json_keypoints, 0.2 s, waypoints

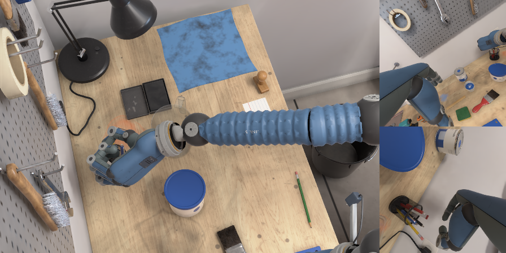R 1107 -504 209, 62 -70 -36, 67 71 -24, 8, tips 29 51 176, 32 99 178, 11 70 118, -18 65 106. L 774 10 382, 0 0 -100, -100 0 0, 154, tips 26 17 196, 37 -167 199, 7 -168 200, -22 -169 194. Camera 977 220 1713, -7 -43 -90, -97 25 -4
{"right": {"points": [1033.2, -419.6, 252.6, 1097.9, -513.5, 212.7, 1116.4, -493.8, 206.2], "thumb": [29.4, 50.8, 175.8], "index": [31.9, 99.0, 178.1], "middle": [11.0, 70.0, 118.2], "ring": [-18.3, 64.9, 105.5]}, "left": {"points": [774.4, 10.0, 502.0, 687.2, 10.4, 382.3, 860.8, 10.3, 381.7], "thumb": [26.4, 17.3, 196.4], "index": [37.1, -167.0, 198.5], "middle": [7.1, -167.7, 199.6], "ring": [-22.1, -168.6, 193.7]}}

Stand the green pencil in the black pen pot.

{"right": {"points": [992.3, -412.2, 265.7, 1056.3, -500.3, 213.7, 1073.2, -481.6, 209.2], "thumb": [29.4, 52.8, 174.8], "index": [31.9, 96.0, 177.1], "middle": [11.0, 70.0, 116.2], "ring": [-18.3, 64.9, 103.5]}, "left": {"points": [773.4, 10.7, 502.7, 686.5, 10.9, 382.8, 860.1, 10.8, 382.6]}}
